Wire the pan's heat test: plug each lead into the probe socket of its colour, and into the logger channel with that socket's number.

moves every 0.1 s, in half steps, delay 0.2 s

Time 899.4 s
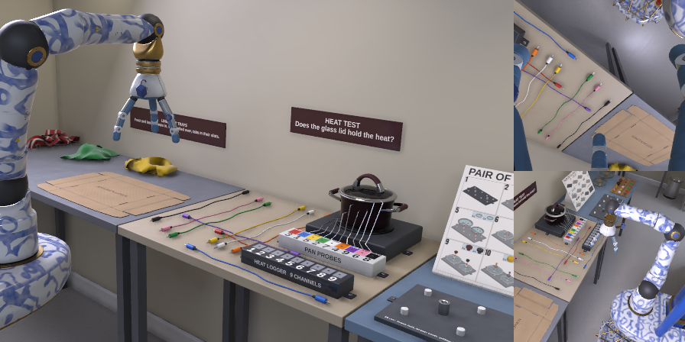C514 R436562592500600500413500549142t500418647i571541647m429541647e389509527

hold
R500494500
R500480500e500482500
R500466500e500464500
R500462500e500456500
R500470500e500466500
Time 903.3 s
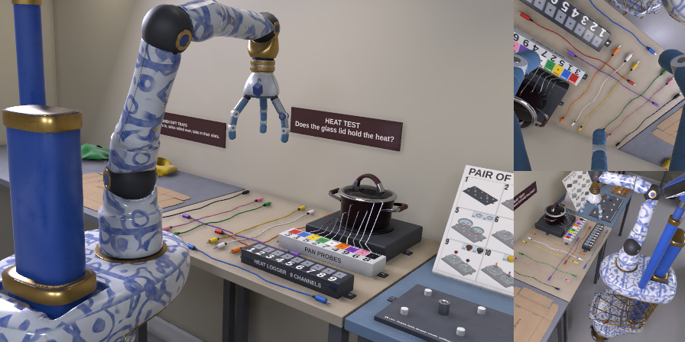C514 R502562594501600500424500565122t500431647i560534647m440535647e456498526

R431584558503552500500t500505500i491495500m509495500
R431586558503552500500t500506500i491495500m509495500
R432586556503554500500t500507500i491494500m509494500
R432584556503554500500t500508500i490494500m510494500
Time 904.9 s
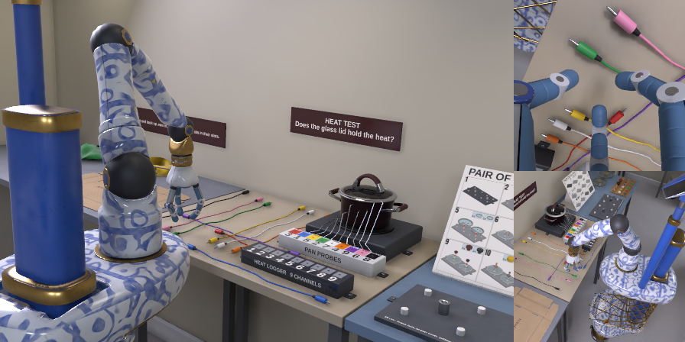C514 R451631636503600502558497581036t500469646i520512645m480511645e415510590

R499502501
hold
hold
hold
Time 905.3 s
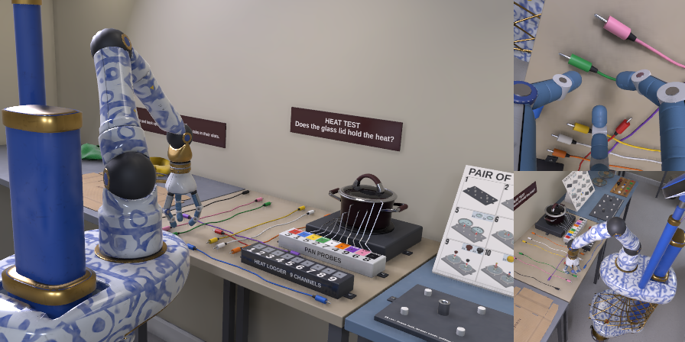C514 R450634637502600502565497576042t500470647i525515647m475515647e414512593

hold
Rt500483500i491494500m509494500
hold
hold
hold
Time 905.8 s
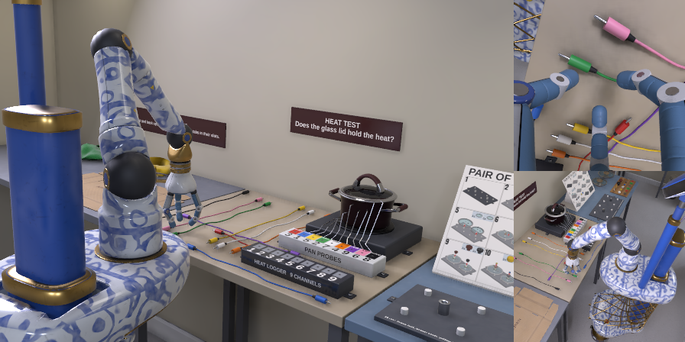C514 R450634637502600502565497576044t500458647i521512647m479512647e414512593

hold
hold
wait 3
R496512498500498500500
R492524500500496500500
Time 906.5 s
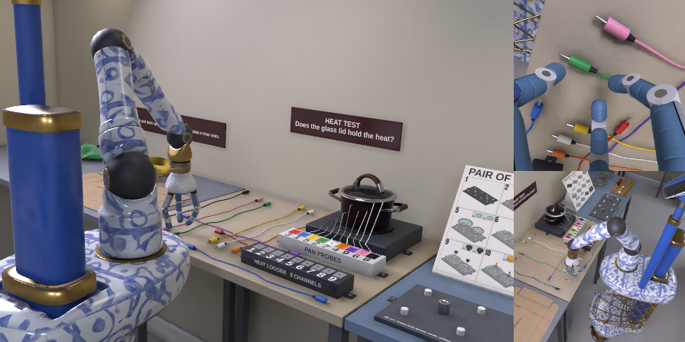C514 R450634637502600502565497576041t500453647i517509647m483509647e414512593

R492530500500494500500
R493530498
R496522498500498500500
R499514499
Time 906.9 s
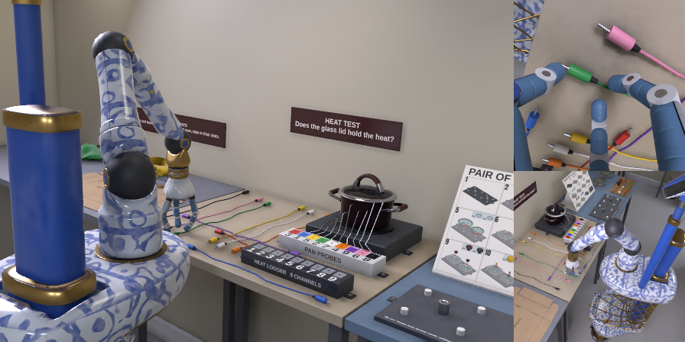C514 R448639637502600502562497578041t500453647i517509647m483509647e414514595

hold
hold
hold
R500502500i492496500m508496500
Ri490495500m510495500
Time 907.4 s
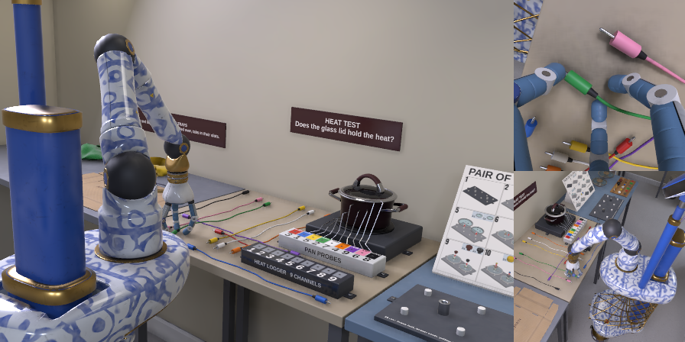C514 R448642637502600502562497578041t500453647i517509647m483509647e415515597

hold
Rt500499500
hold
Rt500499501
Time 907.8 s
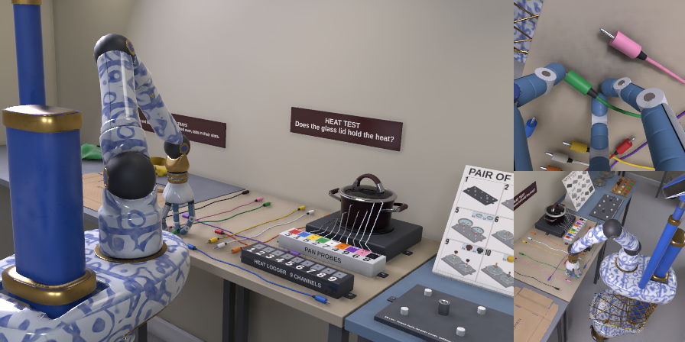C514 R448642637502600502562497578028t500453646i508505647m492505647e415515597

hold
Rt500500501
hold
Rt500501500
hold
Rt500502499
R501502501499500501500
R501500504484500512500
R504496507467500526500t500501499
R505492509452500540500t500499500
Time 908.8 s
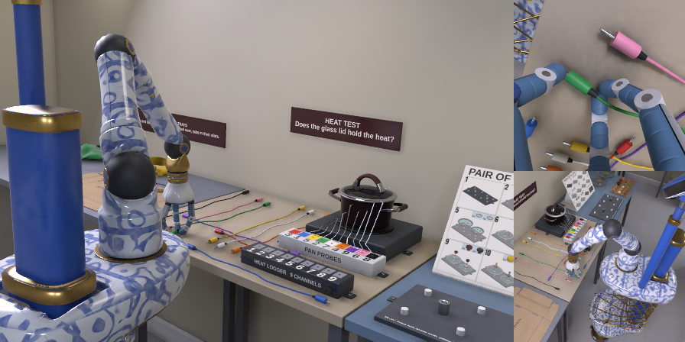C514 R448642637500600500562500578026t500454646i507505647m492505647e416517599

R507490507444500548500e560584587
R508492509439500549500
R507494507439500549500t500499501
R507496504445500544500
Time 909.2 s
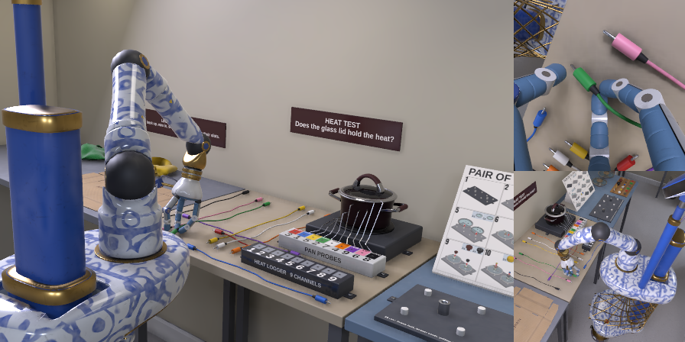C514 R448640637473590465556544571027t500454646i507505647m493504647e427533616

R506498503455502537500
R501498501472502523500
hold
hold
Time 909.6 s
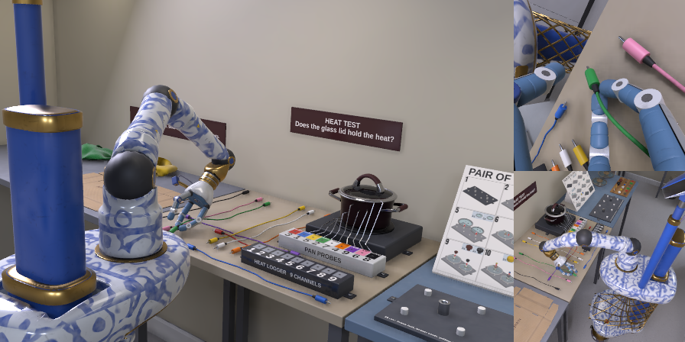C514 R449638638453563439540577550027t500453647i507505647m493504647e439550624

hold
hold
hold
hold
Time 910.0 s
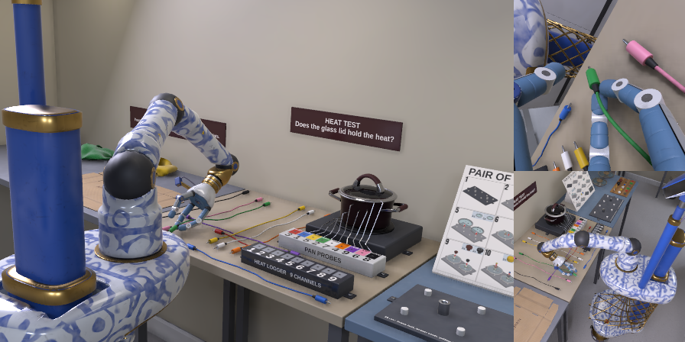C514 R448638638450559436536581546027t500453647i507505647m493504647e441553625

hold
Rt500513500
Rt500519503
Rt500518503
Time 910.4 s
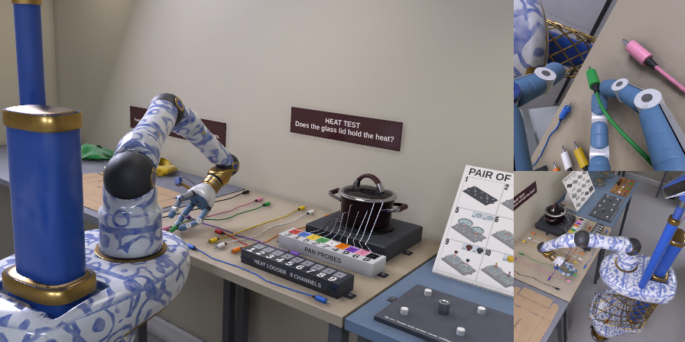C514 R448638638450559436536581546027t500453647i507505647m493504647e441553625

Rt500519501
Rt500521497
hold
hold
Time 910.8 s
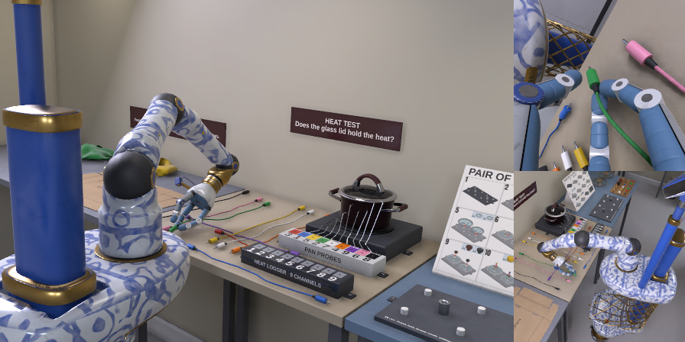C514 R448638638450559436536581546012t500476649i507505647m493504647e441553625

Rt500505499i499499499m501499499
Rt500506499i499498499
Rt500507498i498497498m502497498
Rt500508497i498496498m502496498
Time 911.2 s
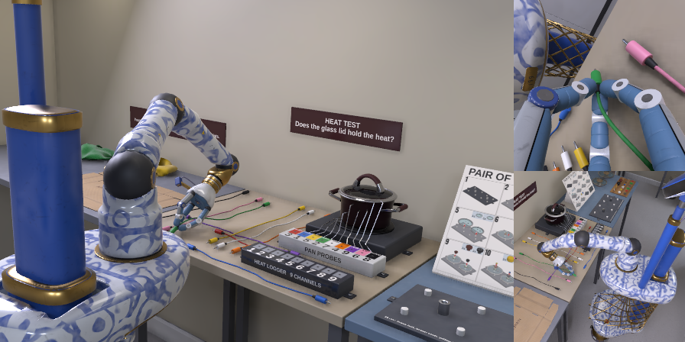C514 R448638638450559436536581546004t500488647i507505647m493505647e441553625

Rt500508496i498495497
R500498500t500508495i497494497m503494497
R500492500i497493497
R500482500503500500500
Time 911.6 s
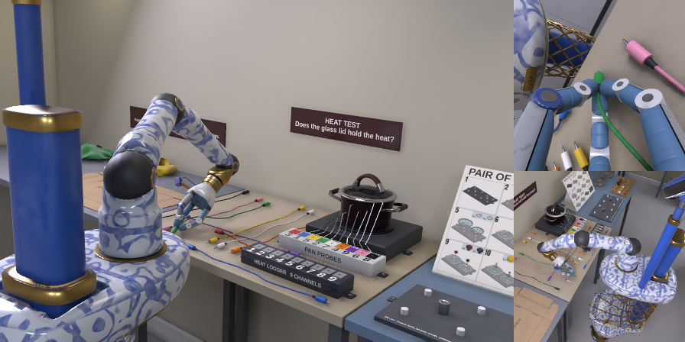C514 R448638638450559436536581546003t500490647i507505647m493505647e441553625

R497466494507498499500
R493450484510496499500
R484436466516494499500e464414462
R477428447523492498500e453392442
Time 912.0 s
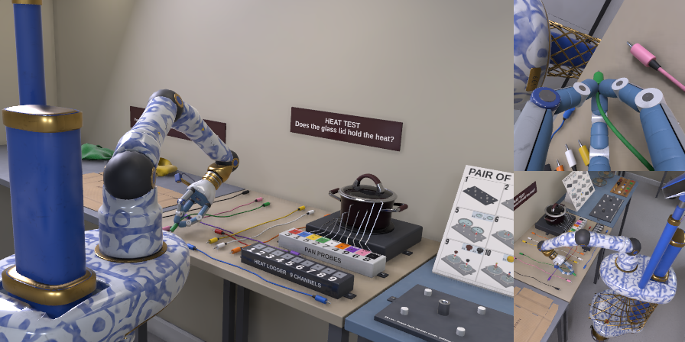C514 R448634637450560437536580548002t500490647i508504646m493504646e441549624

R469422427527488496500
R468420414528486495500
R487432416531486495500
R515448425533484494500
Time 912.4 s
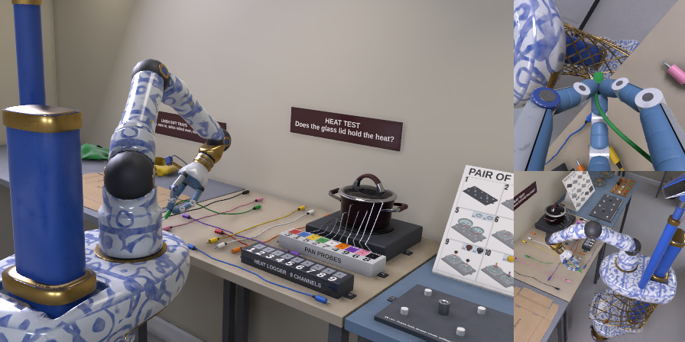C514 R443618625456572447534569564002t500490647i508504646m493504646e430519605

R553470439530482494500
R585486450529482492500
R607498456530484491500
R616502459529482489500e532480461
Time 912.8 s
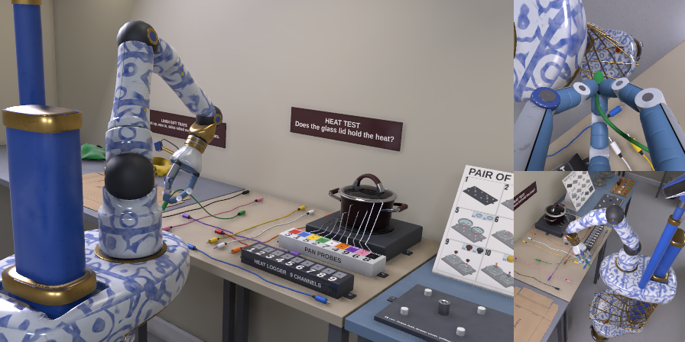C514 R449609611464585461529550582002t500490647i508504646m493504646e433504585

R619504459527482488500e530488471
R619506459529482487500e532490473
R619506459529480487500
R619504459527480485500
